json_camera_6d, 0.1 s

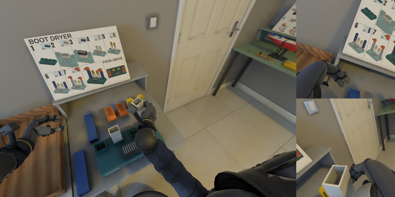R -49 48 580, -58 -6 82, 71 -54 46, 39, tips 17 22 124, 21 76 126, 4 77 126, -10 40 66, -21 39 59. L -370 103 522, 49 -8 87, 80 43 -42, 45, tips 15 -17 124, 23 -77 126, 6 -77 125, -10 -40 66, -22 -39 60. Base. Camera 639, 0 -69 -73
{"right": {"position": [-0.049, 0.048, 0.580], "rotation": [-0.410, -0.843, -0.348, 0.707, -0.535, 0.463], "gripper": 0.039, "thumb": [0.017, 0.022, 0.124], "index": [0.021, 0.076, 0.126], "middle": [0.004, 0.077, 0.126], "ring": [-0.010, 0.040, 0.066], "little": [-0.021, 0.039, 0.059]}, "left": {"position": [-0.370, 0.103, 0.522], "rotation": [0.340, -0.898, -0.279, 0.800, 0.433, -0.416], "gripper": 0.045, "thumb": [0.015, -0.017, 0.124], "index": [0.023, -0.077, 0.126], "middle": [0.006, -0.077, 0.125], "ring": [-0.010, -0.040, 0.066], "little": [-0.022, -0.039, 0.060]}, "base": [0.000, 0.000, 0.000]}

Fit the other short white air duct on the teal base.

{"right": {"position": [-0.064, 0.085, 0.560], "rotation": [-0.312, -0.891, -0.330, 0.829, -0.425, 0.363], "gripper": 0.024, "thumb": [0.017, 0.036, 0.121], "index": [0.021, 0.067, 0.124], "middle": [0.004, 0.073, 0.125], "ring": [-0.010, 0.040, 0.065], "little": [-0.021, 0.039, 0.059]}, "left": {"position": [-0.370, 0.103, 0.521], "rotation": [0.341, -0.898, -0.279, 0.800, 0.433, -0.415], "gripper": 0.046, "thumb": [0.015, -0.016, 0.124], "index": [0.023, -0.077, 0.126], "middle": [0.006, -0.077, 0.125], "ring": [-0.010, -0.040, 0.066], "little": [-0.021, -0.039, 0.060]}, "base": [0.000, 0.000, 0.000]}
